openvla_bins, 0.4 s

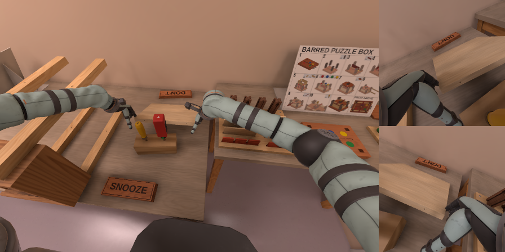R 27 0 670, -40 72 56, 26 -50 83, 60, tips 13 -10 103, 8 88 103, 5 37 62. L -259 -22 694, 35 79 49, 1 53 -85, 59, tips 12 10 103, 9 -85 104, 5 -36 62. Base. Head 8 44. Camera 1368, -2 -62 -78

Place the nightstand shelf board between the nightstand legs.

123 131 75 158 130 125 140 128 128 128 128 128 128 128 128 128 123 132 75 157 130 125 138 128 128 128 128 125 127 128 128 128 128 128 128 128 128
